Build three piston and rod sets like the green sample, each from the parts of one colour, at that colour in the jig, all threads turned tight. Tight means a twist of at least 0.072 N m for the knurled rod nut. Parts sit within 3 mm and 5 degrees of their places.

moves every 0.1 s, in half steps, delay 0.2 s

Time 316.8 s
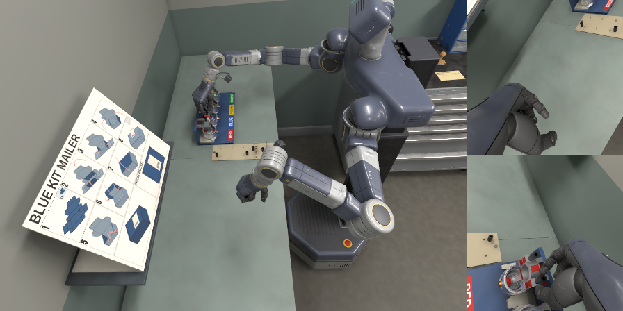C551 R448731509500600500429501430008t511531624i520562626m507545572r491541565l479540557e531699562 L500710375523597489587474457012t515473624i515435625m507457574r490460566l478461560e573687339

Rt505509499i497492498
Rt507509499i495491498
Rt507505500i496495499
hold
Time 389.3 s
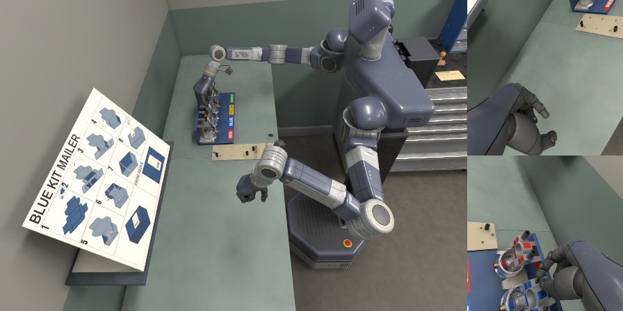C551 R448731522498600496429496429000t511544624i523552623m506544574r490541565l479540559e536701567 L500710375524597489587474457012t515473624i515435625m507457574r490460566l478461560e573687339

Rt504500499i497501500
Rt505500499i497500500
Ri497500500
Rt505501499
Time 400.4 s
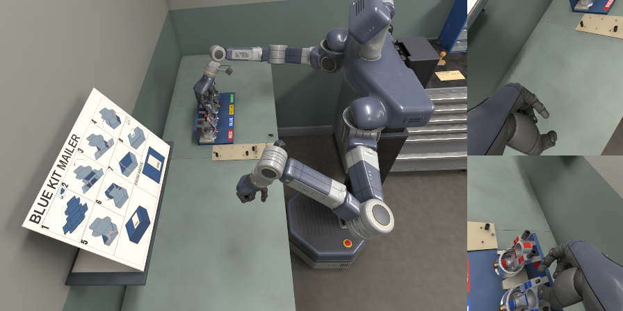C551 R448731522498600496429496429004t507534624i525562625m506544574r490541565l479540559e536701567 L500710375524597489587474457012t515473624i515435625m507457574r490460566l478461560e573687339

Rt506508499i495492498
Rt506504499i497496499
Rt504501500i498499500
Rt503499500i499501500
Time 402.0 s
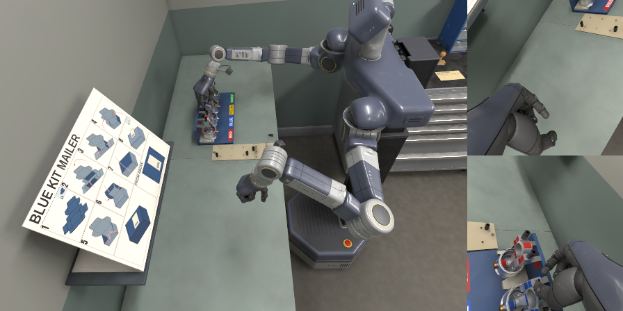C551 R448731522498600496429496429006t517533623i515564625m507544574r490541565l479540559e536701567 L500710375524597489587474457012t515473624i515435625m507457574r490460566l478461560e573687339

Rt491506500i509494500
Rt497507500i503494500
Rt503508500i498493499
Rt506508499i495492498
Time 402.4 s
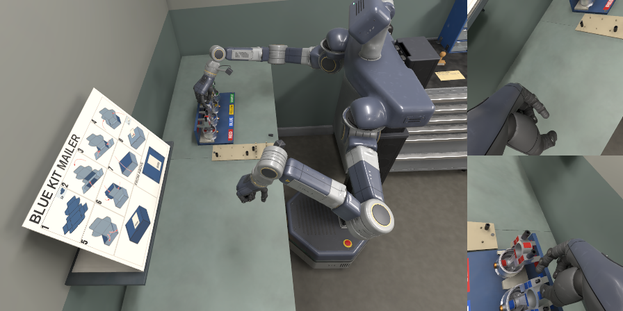C551 R448731522498600496429496429000t504536624i527560625m506544574r490541565l479540559e536701567 L500710375524597489587474457012t515473624i515435625m507457574r490460566l478461560e573687339

Rt506504500i496495499
Rt505502499
Rt503500500i499500500
Rt503499499i498501499
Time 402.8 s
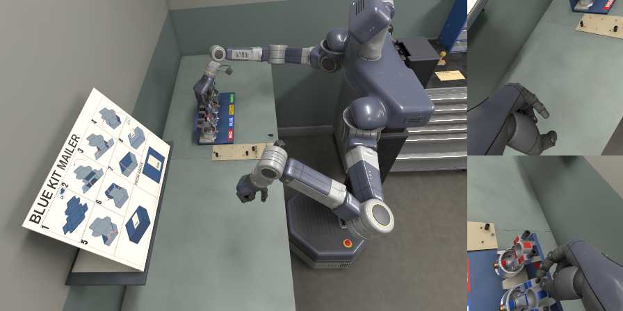C551 R448731522498600496429496429000t510544623i523552624m506544574r490541565l479540559e536701567 L500710375524597489587474457012t515473624i515435625m507457574r490460566l478461560e573687339

Rt503499499i497501499
Rt504500499i497501500
Rt505500499i497500500
Ri497500500
Rt504501500
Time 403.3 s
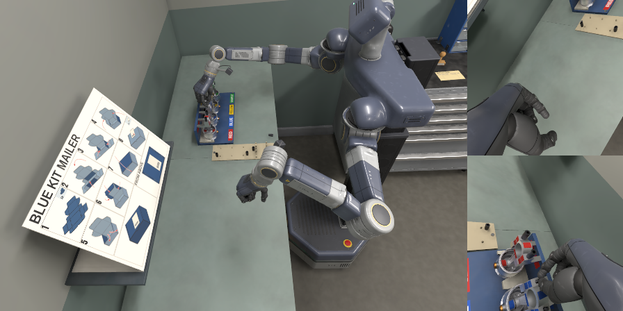C551 R448731522498600496429496429000t513543622i520554623m506544574r490541565l479540559e536701567 L500710375524597489587474457012t515473624i515435625m507457574r490460566l478461560e573687339

Rt502494502i498506502
Rt501491501i498509501
Rt501491501i499509501
Rt497494500i501506500
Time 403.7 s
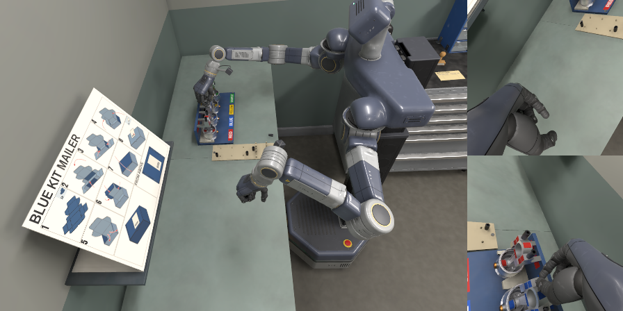C551 R448731522498600496429496429000t516542623i517555624m506544574r490541565l479540559e536701567 L500710375524597489587474457012t515473624i515435625m507457574r490460566l478461560e573687339

Rt493498500i506502500
Rt488503500i510498500
Rt489505500i511495500
Rt494506500i506494500
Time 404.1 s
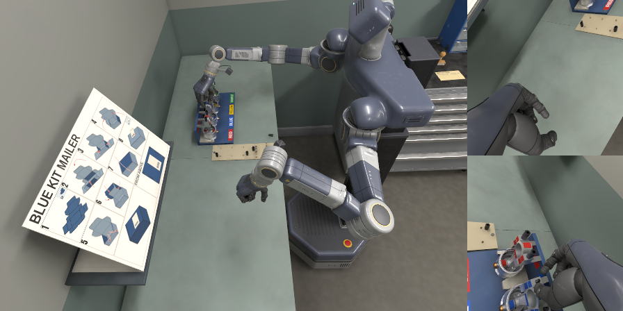C551 R448731522498600496429496429007t514532624i518564625m507544574r490541565l479540559e536701567 L500710375524597489587474457012t515473624i515435625m507457574r490460566l478461560e573687339

Rt501507499i500493499
Rt506508499i496492498
Rt506508499i495493498
Rt505503500i497497499
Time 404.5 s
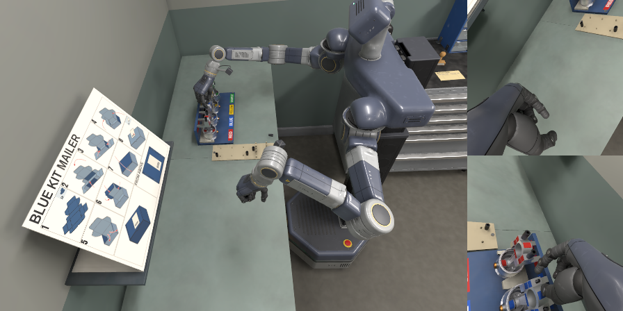C551 R448731522498600496429496429000t505538624i527558625m506544574r490541565l479540559e536701567 L500710375524597489587474457012t515473624i515435625m507457574r490460566l478461560e573687339

Rt503501500i498500500
Rt503499500i498501501
Rt503499499
Rt504499499i497501500
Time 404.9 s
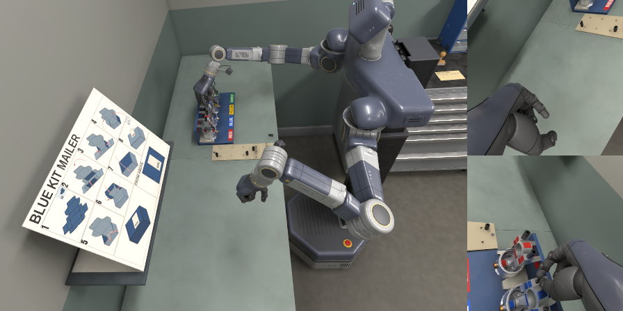C551 R448731522498600496429496429000t511544623i522552623m506544574r490541565l479540559e536701567 L500710375524597489587474457012t515473624i515435625m507457574r490460566l478461560e573687339

Rt505500499i497500499
Ri496500499
Rt505501500
hold
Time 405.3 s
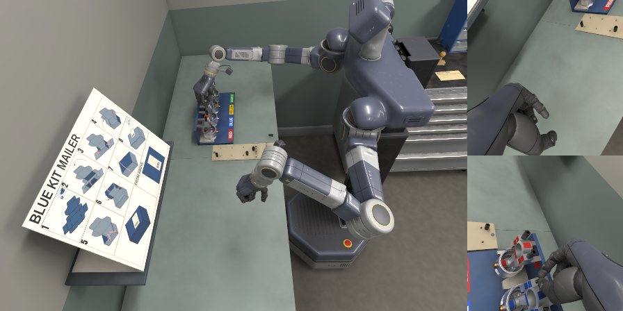C551 R448731522498600496429496429000t514542622i519554623m506544574r490541565l479540559e536701567 L500710375524597489587474457012t515473624i515435625m507457574r490460566l478461560e573687339

Rt502492502i499508502
Rt501490501i498510502
Rt499491501i499509501
Rt494496500i504504500
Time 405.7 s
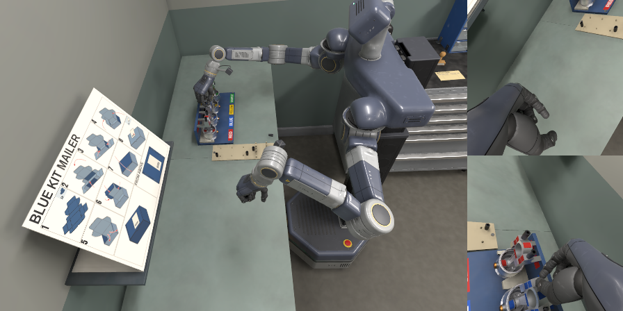C551 R448731522498600496429496429000t517539623i516558624m506544574r490541565l479540559e536701567 L500710375524597489587474457012t515473624i515435625m507457574r490460566l478461560e573687339

Rt490501500i509500500
Rt488504500i511496500
Rt492506500i508494500
Rt498507500i502494500
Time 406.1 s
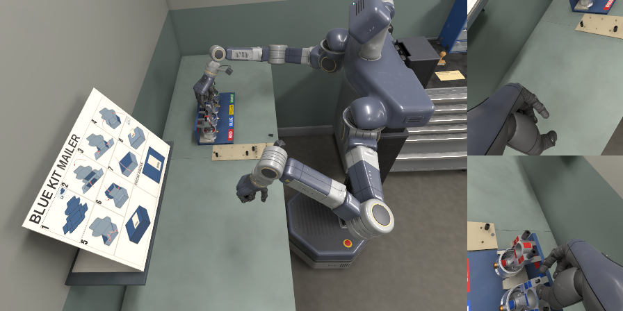C551 R448731522498600496429496429006t512533624i520564625m506544574r490541565l479540559e536701567 L500710375524597489587474457012t515473624i515435625m507457574r490460566l478461560e573687339

Rt504508499i497493499
Rt506508499i495492498
Rt506504500i497495499
Rt504501500
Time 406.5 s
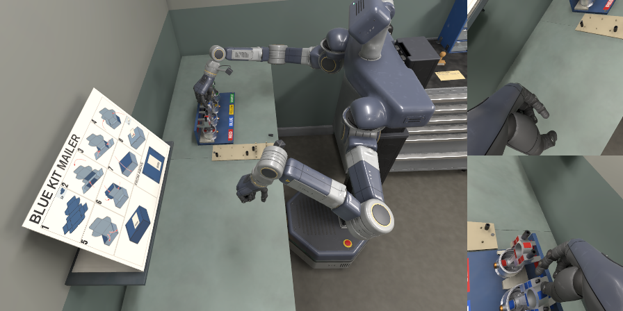C551 R448731522498600496429496429000t507542624i525555625m506544574r490541565l479540559e536701567 L500710375524597489587474457012t515473624i515435625m507457574r490460566l478461560e573687339

Rt503499500i499501500
Rt503499499i498501499
Rt504499499i497501499
Rt504500499i496501500
Rt505500499i496500500
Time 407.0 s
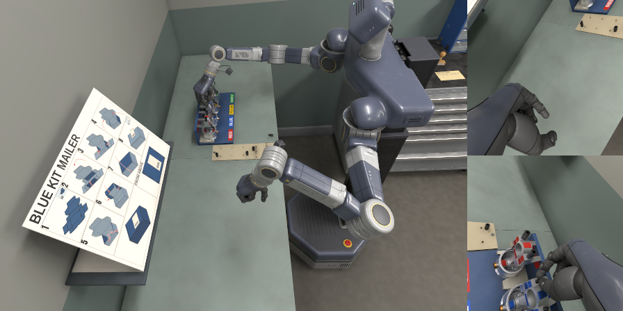C551 R448731522498600496429496429000t512544623i522552623m506544574r490541565l479540559e536701567 L500710375524597489587474457012t515473624i515435625m507457574r490460566l478461560e573687339

Ri497500500
Rt504501500
Rt502494501i499507501
Rt501491501i498510501
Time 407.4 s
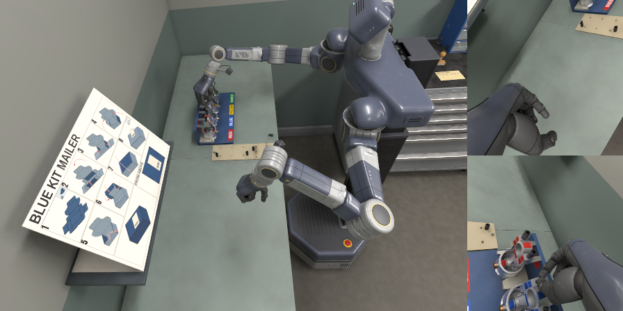C551 R448731522498600496429496429000t516542622i517554623m506544574r490541565l479540559e536701567 L500710375524597489587474457012t515473624i515435625m507457574r490460566l478461560e573687339

Rt500491501
Rt497494501i502505501
Rt491499500i507501500
Rt488503500i511497500
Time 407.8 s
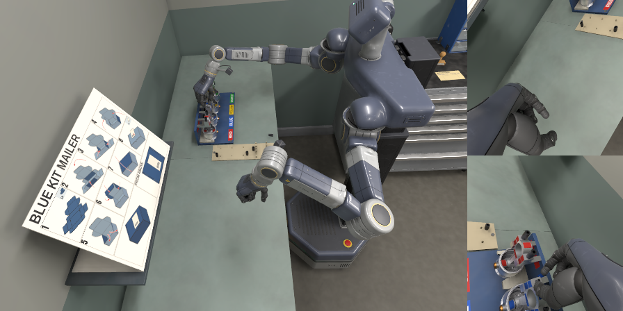C551 R448731522498600496429496429005t517533624i515563624m507544574r490541565l479540559e536701567 L500710375524597489587474457012t515473624i515435625m507457574r490460566l478461560e573687339

Rt489506500i510495500
Rt495506500i504494500
Rt502508499i499493499
Rt506508499i495492498
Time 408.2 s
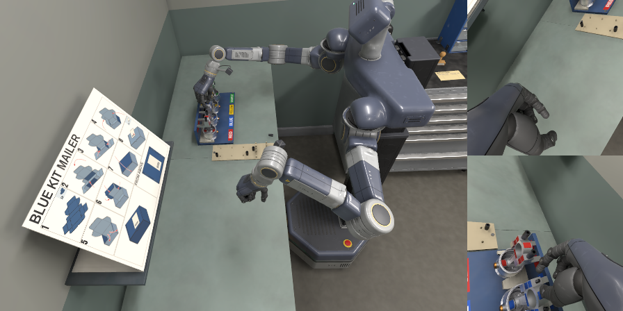C551 R448731522498600496429496429001t504536624i527561625m506544574r490541565l479540559e536701567 L500710375524597489587474457012t515473624i515435625m507457574r490460566l478461560e573687339

Rt507505500i496494499
hold
Ri499500500
Rt502500500
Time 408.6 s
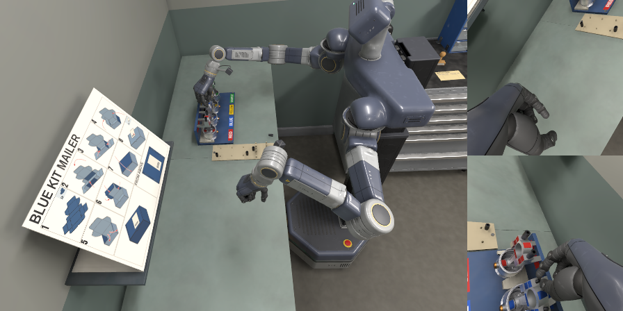C551 R448731522498600496429496429000t510544623i523552624m506544574r490541565l479540559e536701567 L500710375524597489587474457012t515473624i515435625m507457574r490460566l478461560e573687339

Rt502500499i499501500
hold
Rt502500499i499500500
Ri499500500
Rt502500500
Rt498494501i500506501
Rt497492501i501508501
Rt496491501i502509501
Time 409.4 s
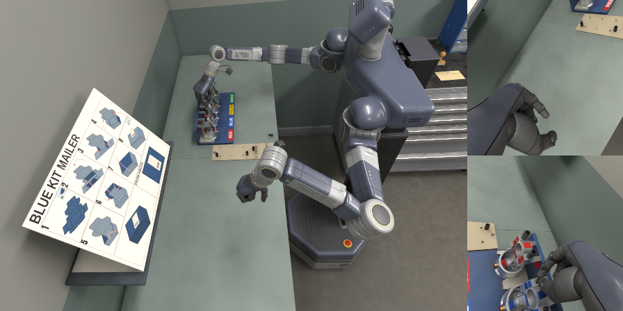C551 R448731522498600496429496429000t513543623i521553624m506544574r490541565l479540559e536701567 L500710375524597489587474457012t515473624i515435625m507457574r490460566l478461560e573687339

Rt496495500i502505500
Rt496499500i504501500
Rt495502500i504498500
Rt495503500i504497500
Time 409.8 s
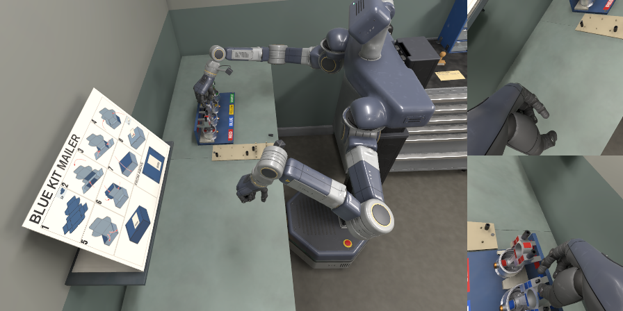C551 R448731522498600496429496429004t509534624i523562625m506544574r490541565l479540559e536701567 L500710375524597489587474457012t515473624i515435625m507457574r490460566l478461560e573687339

Rt498504500i502496500
Rt502505500i499495500
Rt505507499i496493499
Rt507508499i496493498
